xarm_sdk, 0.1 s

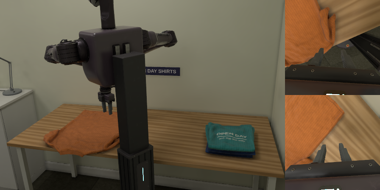R 415 -380 257, 16 -5 -99, -15 -99 3, 36. L 217 -46 257, 0 0 -100, -100 -8 0, 49. Base. Camera -1221 793 938, 74 -58 -33, -63 -78 -5
right.set_servo_cartesian([415.1, -380.2, 256.9, 178.2, -9.3, -8.5])
right.set_gripper_position(274)
left.set_servo_cartesian([217.2, -46.5, 257.0, -179.8, -0.1, -85.5])
left.set_gripper_position(376)
base.move(0.0, 0.0, 0.0)

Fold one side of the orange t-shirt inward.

right.set_servo_cartesian([434.2, -394.5, 264.6, 177.9, -11.2, -17.0])
left.set_servo_cartesian([219.9, -61.5, 265.4, -180.0, -0.1, -85.1])
